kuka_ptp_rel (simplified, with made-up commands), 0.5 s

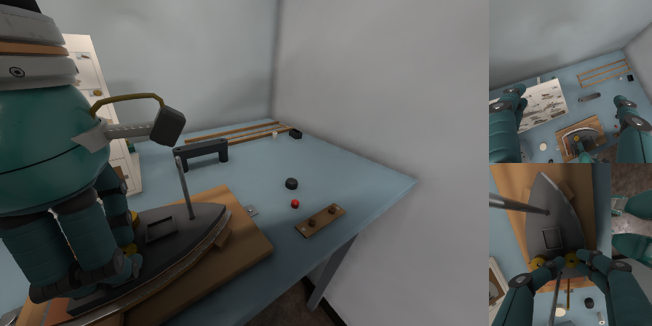R joints 121 17 -103 103 -76 56 88, 305 97 68, -1 1 -100, -96 -28 0, 15, tips 0 -16 145, 12 17 146, -12 16 147. L joints 116 69 -68 99 -88 89 -32, 539 183 403, 50 -6 -86, -1 -100 6, 126, tips 0 75 145, 12 -74 147, -12 -74 147. Torso joints 472. Base. Head -8 32. Camera 196 -12 225, 84 -12 -53, -14 -99 0

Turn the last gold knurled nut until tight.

R: PTP_REL {A1 5.66, A2 -1.47, A3 -5.35, A4 0.47, A5 5.33, A6 -6.48, A7 53.36}
R: GRIP(0.5)
